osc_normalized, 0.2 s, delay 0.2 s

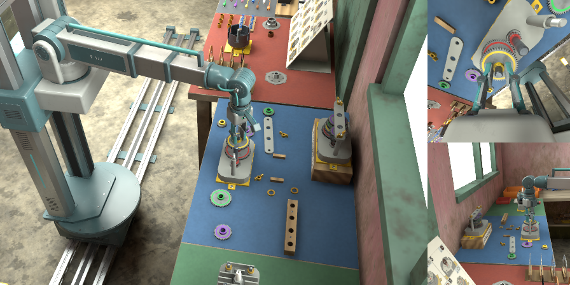R 695 -156 108, 0 0 -100, -75 -66 0, 22. Camera 788 -1183 1134, -12 69 -72, 99 17 0

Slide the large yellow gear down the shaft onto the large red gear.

[0.001, 0.000, -0.045, 0.000, 0.000, 0.000, 0.79]
